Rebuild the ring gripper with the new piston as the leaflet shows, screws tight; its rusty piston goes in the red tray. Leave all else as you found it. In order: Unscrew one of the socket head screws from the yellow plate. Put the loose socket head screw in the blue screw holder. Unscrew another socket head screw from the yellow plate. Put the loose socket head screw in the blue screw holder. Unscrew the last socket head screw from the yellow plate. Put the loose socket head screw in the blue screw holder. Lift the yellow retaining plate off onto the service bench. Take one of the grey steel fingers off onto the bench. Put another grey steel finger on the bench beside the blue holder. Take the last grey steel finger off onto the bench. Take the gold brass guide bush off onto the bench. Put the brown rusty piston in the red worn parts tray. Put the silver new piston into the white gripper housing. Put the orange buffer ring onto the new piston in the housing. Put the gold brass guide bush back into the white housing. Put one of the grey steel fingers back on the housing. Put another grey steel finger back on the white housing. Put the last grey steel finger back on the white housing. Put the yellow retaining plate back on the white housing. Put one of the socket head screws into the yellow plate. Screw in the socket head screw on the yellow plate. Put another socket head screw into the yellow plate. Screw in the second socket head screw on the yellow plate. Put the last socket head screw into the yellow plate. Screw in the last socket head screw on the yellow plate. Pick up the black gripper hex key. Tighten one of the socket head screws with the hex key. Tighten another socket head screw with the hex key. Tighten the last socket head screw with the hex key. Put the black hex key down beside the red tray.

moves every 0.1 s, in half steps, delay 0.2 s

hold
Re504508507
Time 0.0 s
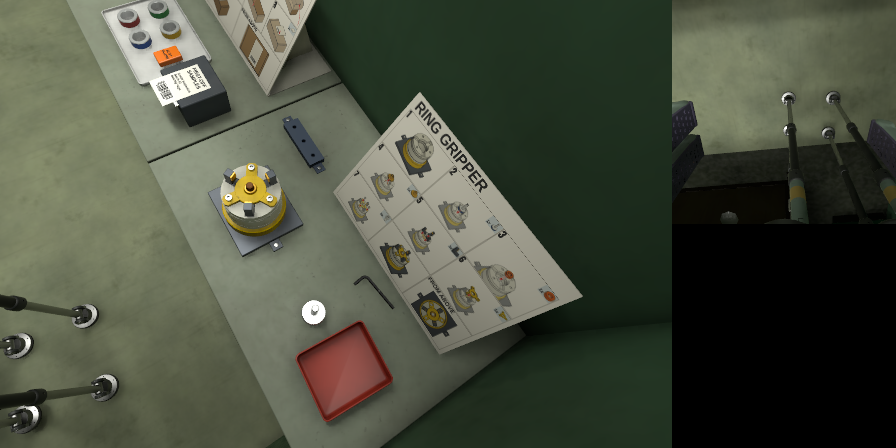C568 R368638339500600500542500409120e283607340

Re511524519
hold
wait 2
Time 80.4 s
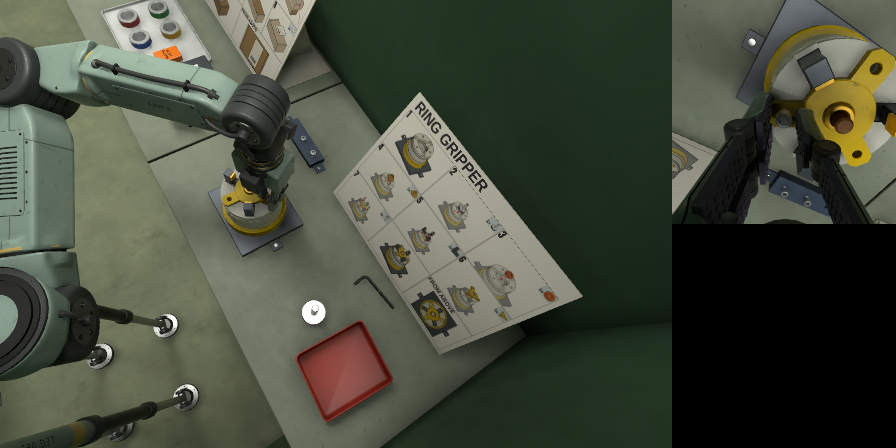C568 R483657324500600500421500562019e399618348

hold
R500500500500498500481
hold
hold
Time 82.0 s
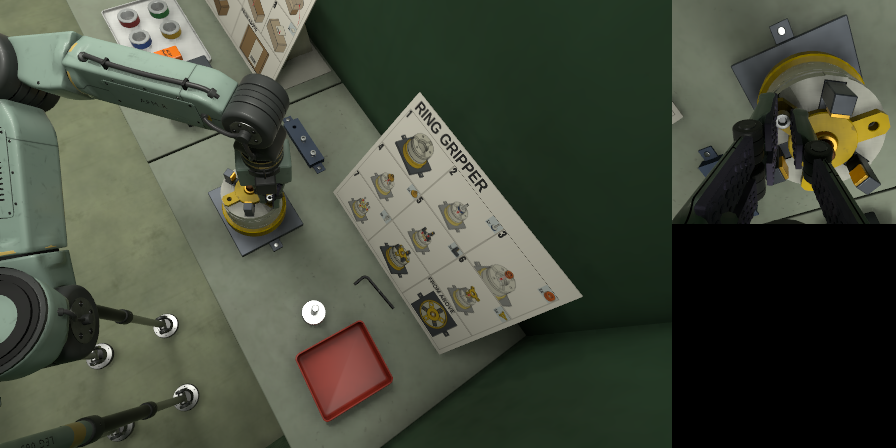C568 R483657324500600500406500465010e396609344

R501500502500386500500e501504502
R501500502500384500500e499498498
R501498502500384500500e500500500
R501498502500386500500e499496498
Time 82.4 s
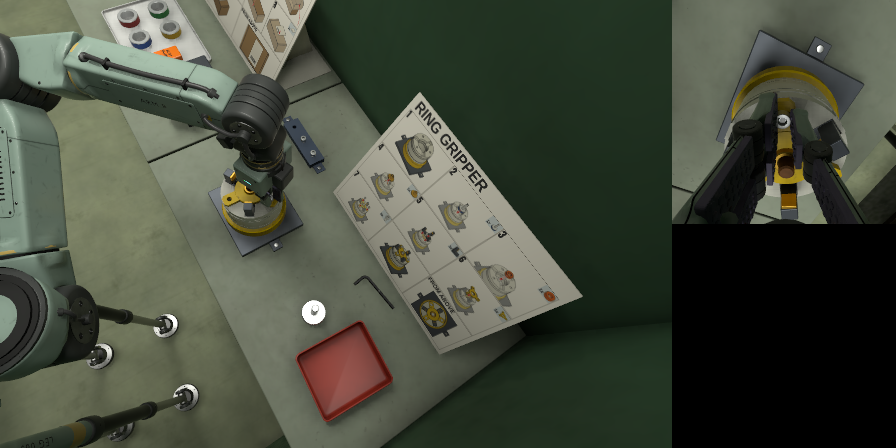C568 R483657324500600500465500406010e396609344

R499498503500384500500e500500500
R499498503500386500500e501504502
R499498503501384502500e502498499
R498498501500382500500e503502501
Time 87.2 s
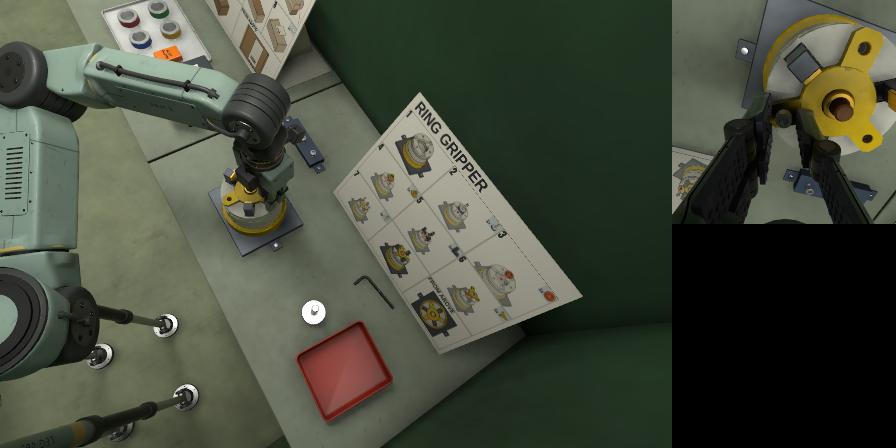C568 R483657324500600500425500566019e400619348

hold
hold
hold
R502500499500494500500
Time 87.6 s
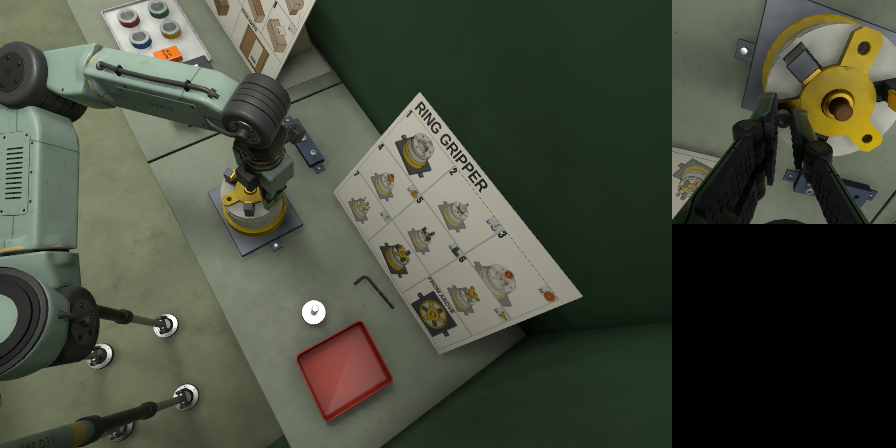C568 R483657324500600500425500566010e400619348

R502500499500456500500e491480493
R502500499499412498500e484458484
R502500499499390498500
R502498499500388500500e485448479
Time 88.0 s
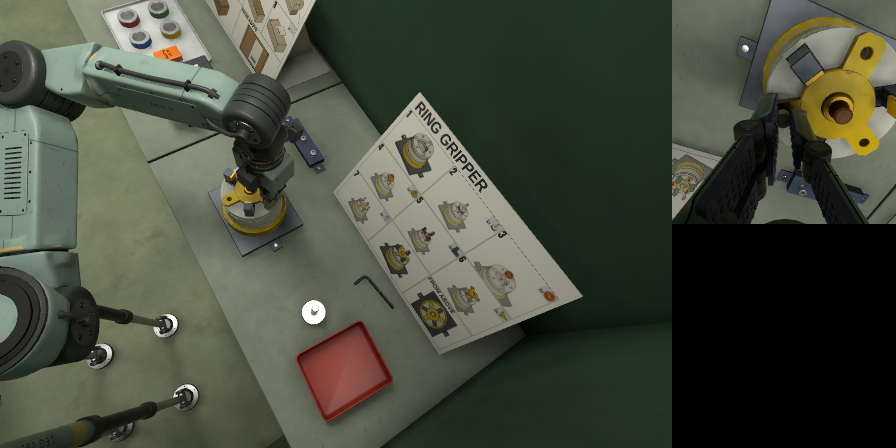C568 R483657324500600500412500547009e398615346

R502498499500384500500e493472488
R503498501500386500500e499498498
R503498501500386500500e500498500
R503498501500384500500e503500501
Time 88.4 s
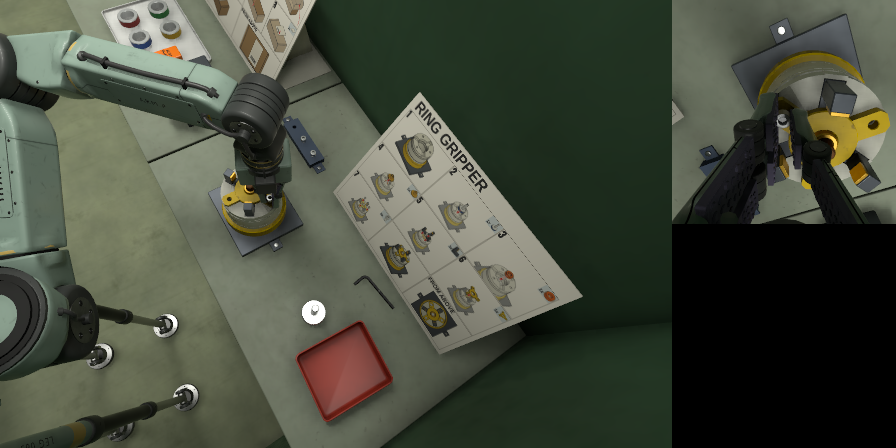C568 R483657324500600500406500466009e396609344

R501498502500384500500e499496498
R501498502500382500500e500500500
R501498502500386500500e502506503
R501498502500386500500e502498499
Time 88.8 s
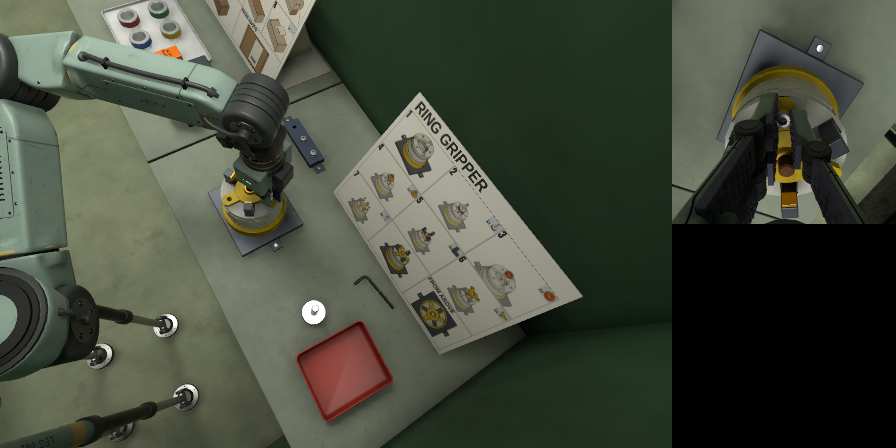C568 R483657324500600500465500406009e396609344

R501498502500384500500e502500499
R499498503500386500500e499498498
R499498503500386500500e500500500
R499498503500384500500e502506503
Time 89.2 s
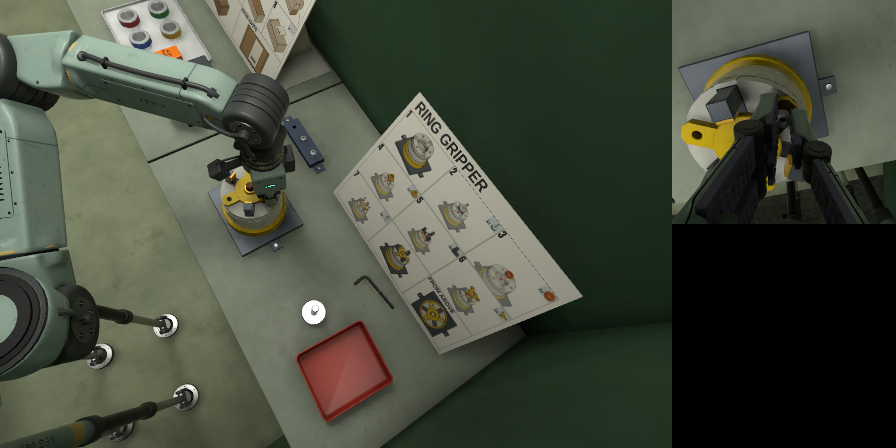C568 R484656324500600500548500412009e396609344

R498498501500386500500e501496497
R498498501500386500500e502498499
R498498501500386500500e500500500
R498498501498384501500e501496497
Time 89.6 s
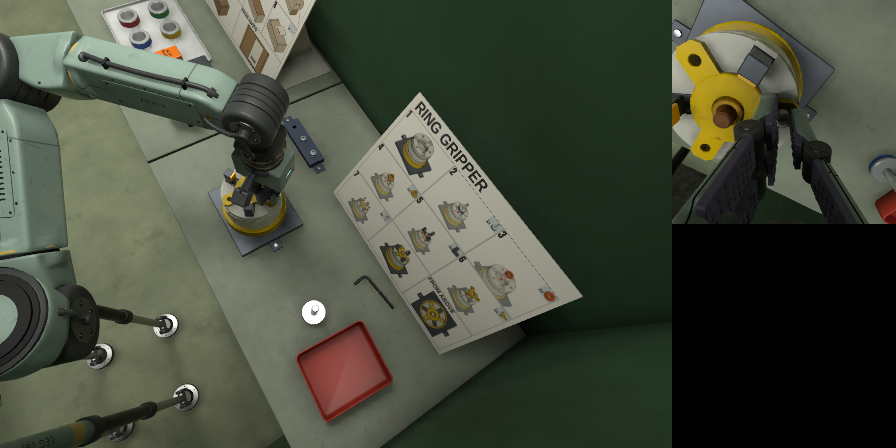C568 R484656324501600500598500478009e396609344

R498498501498384501500e499488494
R500496500500392500500e498492497
R499474498500428500500
R500448500500472500500
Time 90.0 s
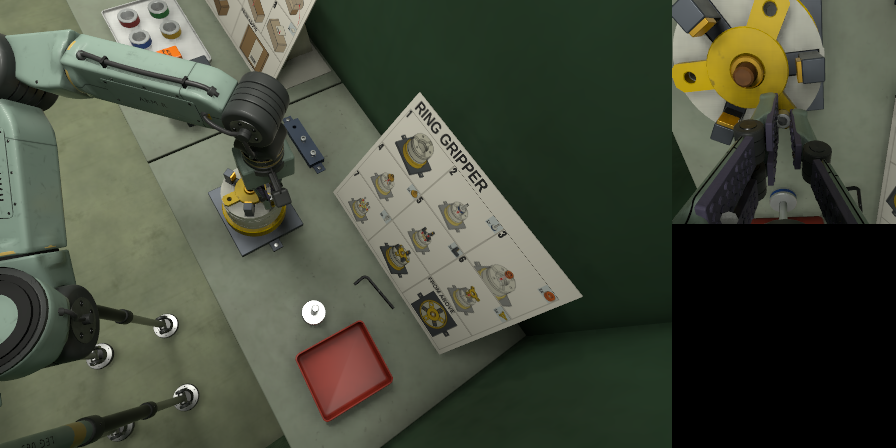C568 R484656324500600500580500560009e396607343

R501428506e509480492
R502424515500506500500e515492498
R504450530501538502500
R508484549501574502500
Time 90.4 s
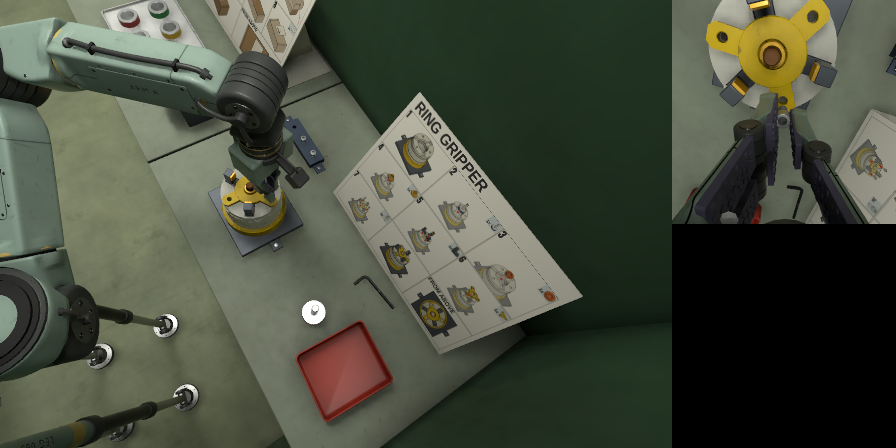C568 R484644325501600500565500576009e397604342

R512516567500600500500
R513536581500614500500e522572529
R513546585503616501500e519568524
R513546581503612501500e517558518
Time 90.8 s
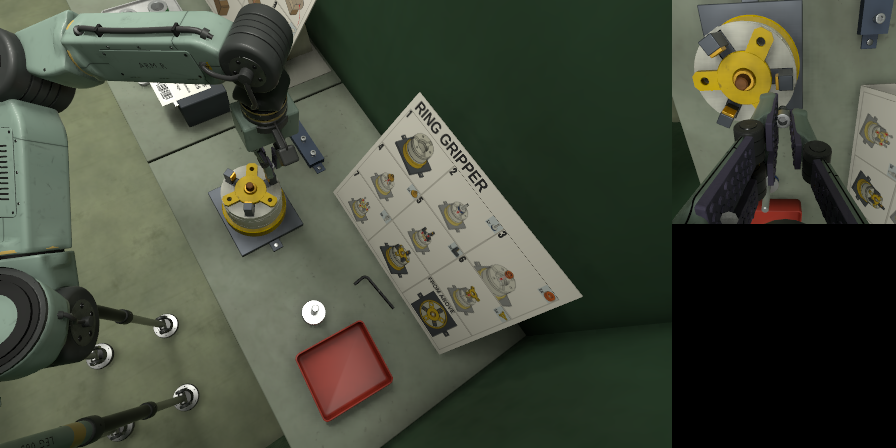C568 R486642337500600499596500527009e402616347

R514546580502610499500e517548513
R514546580502608499500e508520505
R512546579502608499500e506512503
R511544582502610499500e512522505
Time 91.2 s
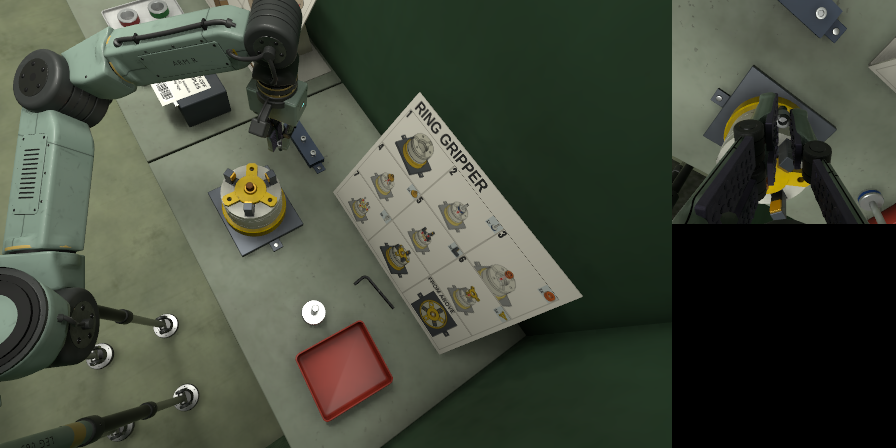C568 R489652355500600499585499447009e405625350

R514546582502612499500e515510503
R515546581503610498500e516500500
R513544574503600498500e516502500
R509546562502588499500e513500499
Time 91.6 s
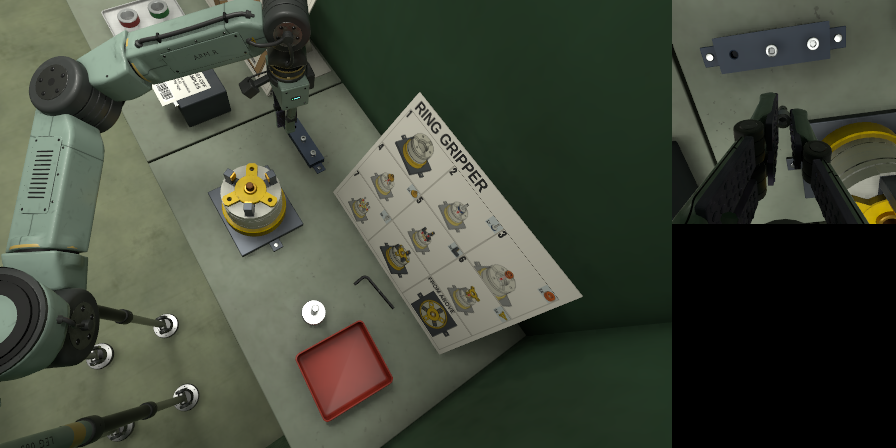C568 R491661372499600499520499402009e409627350

R507546544502566499500e510506501
R504542523503532498500e499516503
R502536511e498516504
R499520503
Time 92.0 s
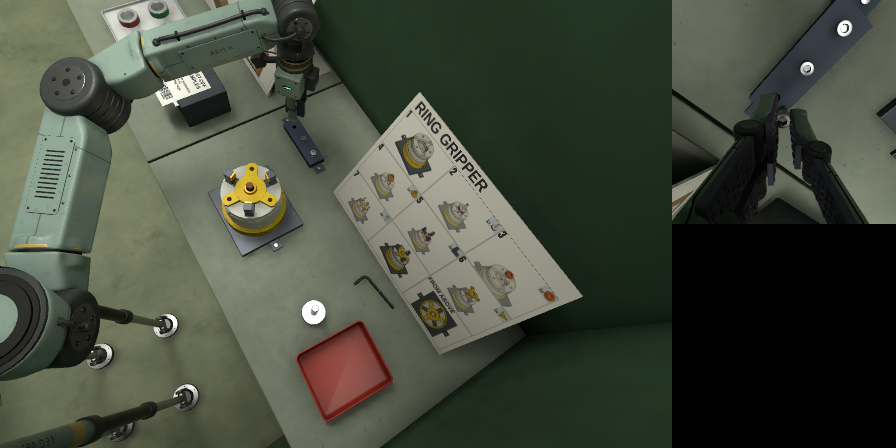C568 R493671383500600499465499406009e411629351

R500504500500500500500
hold
hold
R500502500
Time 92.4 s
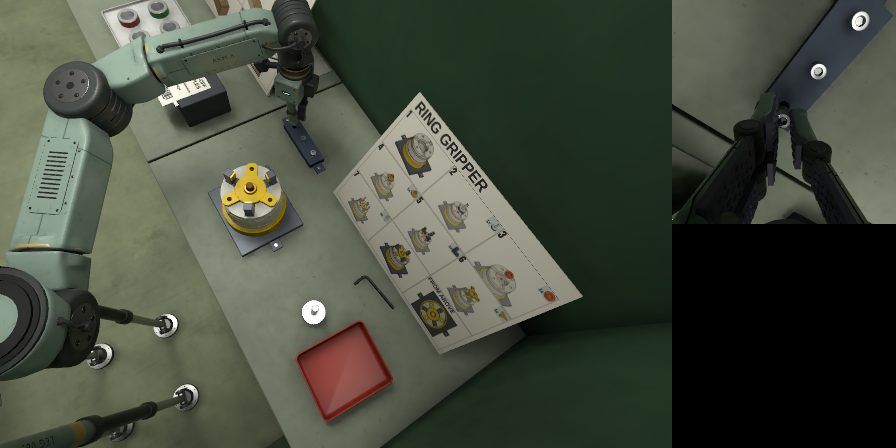C568 R493674384500600500464500407009e411630351

R499504498
R499506498
R500508500
R500512500
R500512500
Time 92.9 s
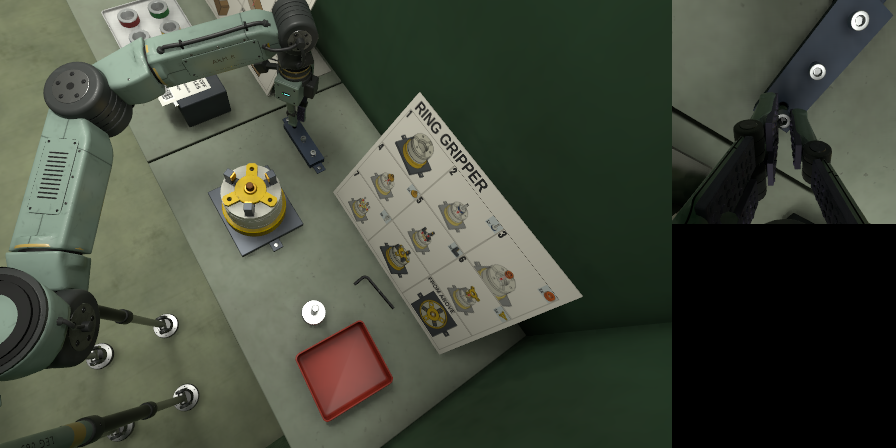C568 R493675384500600500464500407009e411631351

R498512501
R500512500
R500512500
R500510500
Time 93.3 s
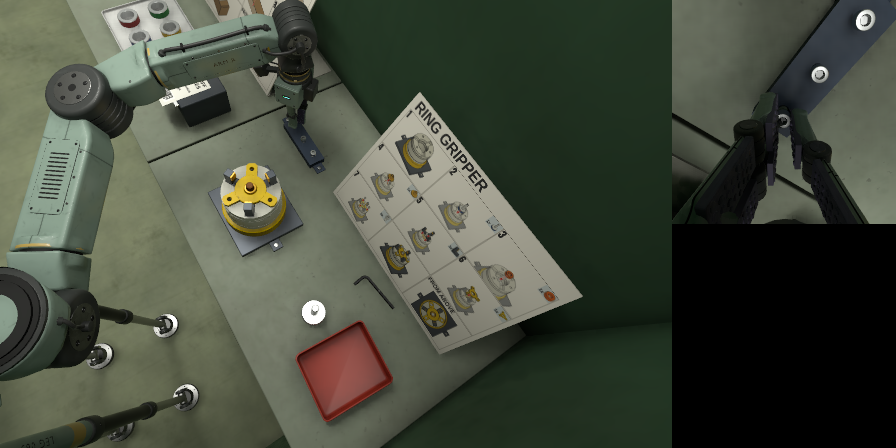C568 R493678384500600500464500407009e410633351

R500508500
hold
R500506500
R500500500
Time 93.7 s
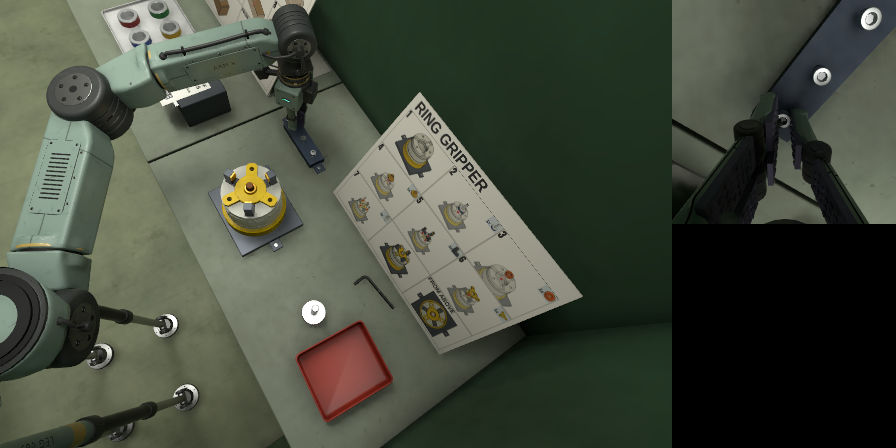C568 R493679384500600500464500407009e410633351

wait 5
R500500500500500500521
hold
hold
hold
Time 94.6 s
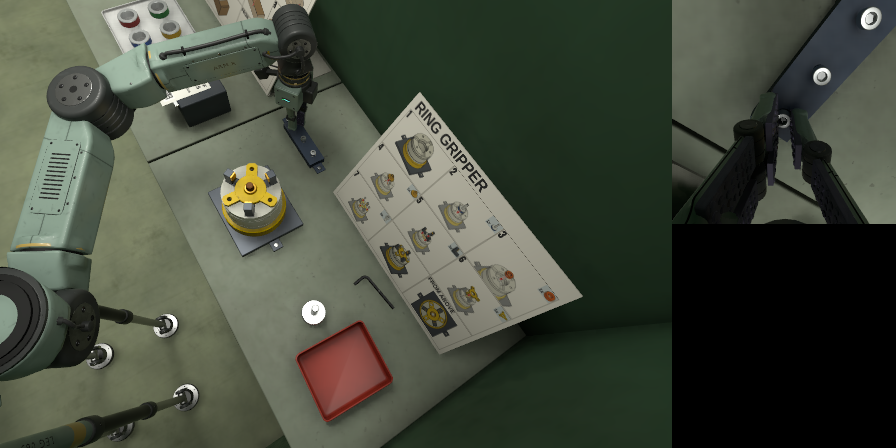C568 R493679384500600500464500407013e410633351

hold
hold
R501486497
R500460496
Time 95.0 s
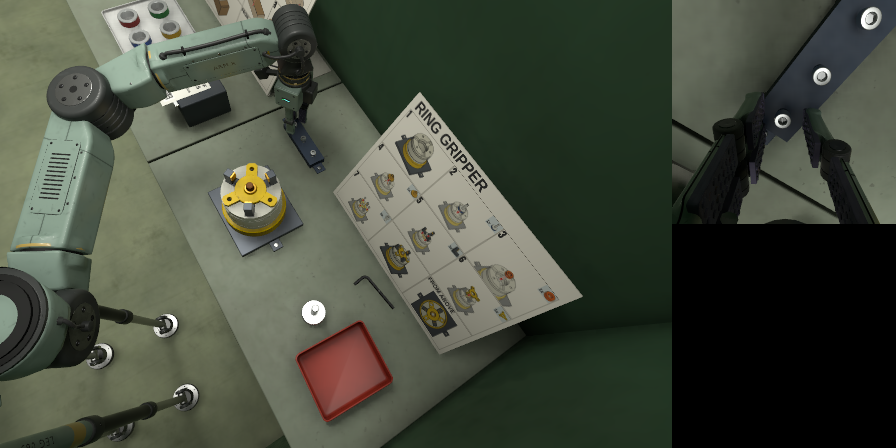C568 R493679384500600500464500407030e410633351

R498438480
R494430455500502500500e486452492
R490432427500506500500e471436487
R487438403500508500500e467444487
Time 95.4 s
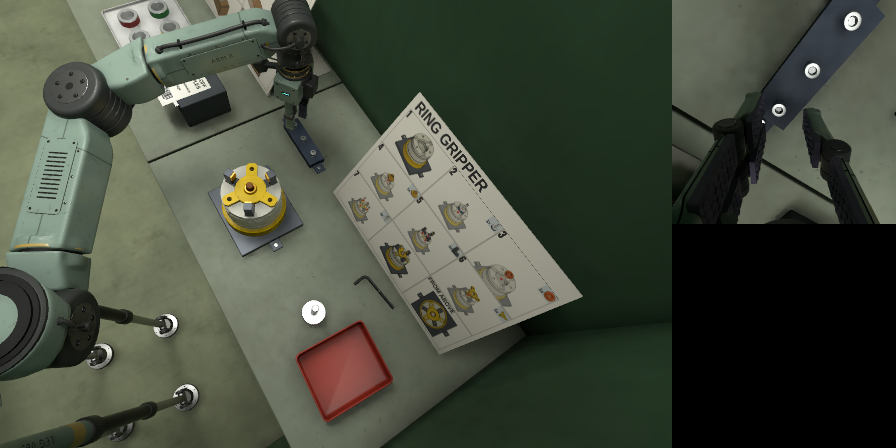C568 R493670381500600500464500407030e409627350

R485446391498506501500e468462489
R485448388498506501500e475468489
R486446385498508501500e484468489
R485446388498508501500e488468488
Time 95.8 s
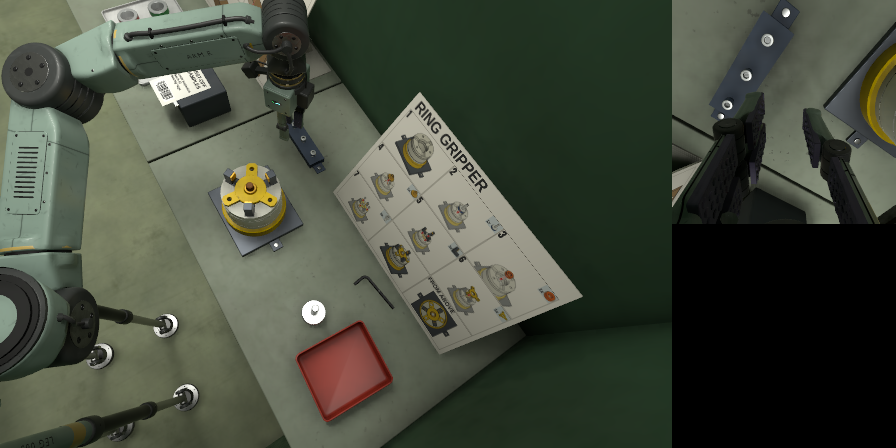C568 R490657360500600501459501409030e402617348

R486450393496508500500e495466487
R486458397496506500500
R488476412498506501500
R491502433
